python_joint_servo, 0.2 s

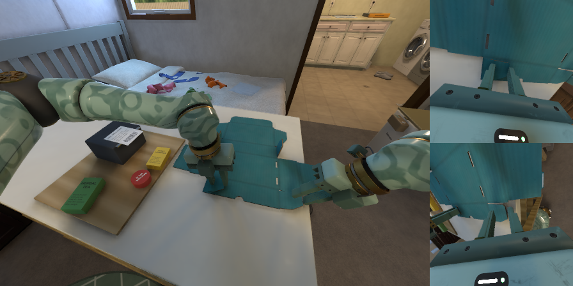R joints 123 56 -113 123 -93 57 -133, 487 -155 24, 7 51 -86, -1 -86 -51, 28. L joints 114 35 -99 117 -111 83 -123, 487 59 21, 4 -20 -98, 0 -98 20, 28. Torso joints 172. Base. Head 14 42. Camera 239 -2 391, 71 20 -67, 25 -97 -2
right.servo_j([2.147, 0.973, -1.972, 2.148, -1.618, 0.992, -2.327])
right.gripper.move(0.028)
left.servo_j([1.997, 0.615, -1.734, 2.038, -1.941, 1.441, -2.142])
left.gripper.move(0.028)
torso.move(0.172)
base.move(0.000, 0.000, 0.000)
head.move(0.250, 0.731)

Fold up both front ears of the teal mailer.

right.servo_j([2.119, 0.996, -1.963, 2.160, -1.542, 0.853, -2.325])
left.servo_j([1.987, 0.623, -1.736, 2.041, -1.946, 1.429, -2.140])
torso.move(0.170)
